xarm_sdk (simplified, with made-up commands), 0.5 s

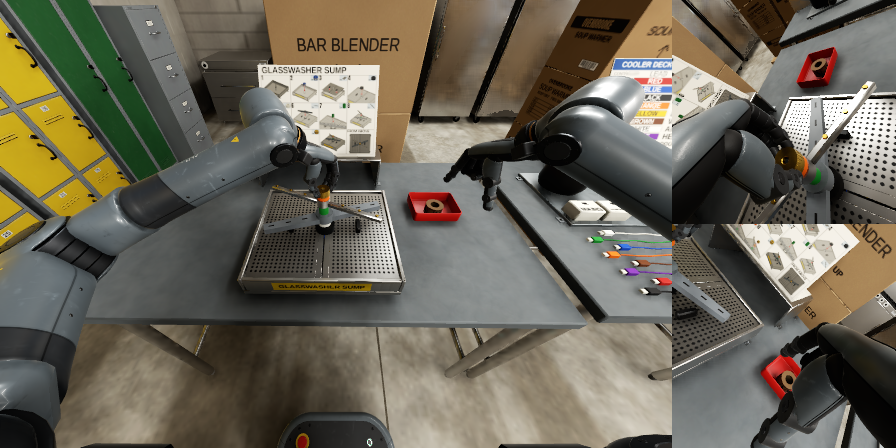R 547 -298 253, 1 0 -100, 95 32 1, 69, tips 17 -13 122, 29 101 125, 6 44 75, -13 40 67. L 590 35 221, 1 0 -100, -73 69 -1, 24, tips 20 -27 123, 25 -69 125, 6 -66 124, -14 -43 56. Base. Head 0 45. Camera 133 0 554, 71 0 -71, 0 -100 0
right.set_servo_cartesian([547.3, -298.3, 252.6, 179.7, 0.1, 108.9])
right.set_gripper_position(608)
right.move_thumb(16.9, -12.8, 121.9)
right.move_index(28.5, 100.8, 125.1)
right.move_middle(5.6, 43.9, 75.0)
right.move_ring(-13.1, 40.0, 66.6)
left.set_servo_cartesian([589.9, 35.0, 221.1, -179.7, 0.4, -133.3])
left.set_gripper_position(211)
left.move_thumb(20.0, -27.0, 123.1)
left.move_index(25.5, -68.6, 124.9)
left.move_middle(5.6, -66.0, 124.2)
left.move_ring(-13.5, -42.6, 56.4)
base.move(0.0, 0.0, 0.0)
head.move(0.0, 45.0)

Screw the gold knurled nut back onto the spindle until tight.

right.set_servo_cartesian([546.4, -298.6, 253.1, 179.6, 0.2, 108.9])
right.set_gripper_position(613)
right.move_thumb(17.2, -12.5, 122.3)
right.move_index(29.1, 104.2, 123.8)
right.move_middle(5.6, 44.2, 74.1)
right.move_ring(-13.3, 40.0, 66.2)
left.set_servo_cartesian([590.1, 35.4, 221.8, -179.6, 0.6, -141.6])
left.set_gripper_position(76)
left.move_thumb(17.8, -57.0, 112.1)
left.move_index(23.4, -48.6, 118.7)
left.move_middle(5.6, -51.0, 117.2)
left.move_ring(-13.4, -42.0, 56.8)
head.move(0.1, 44.9)
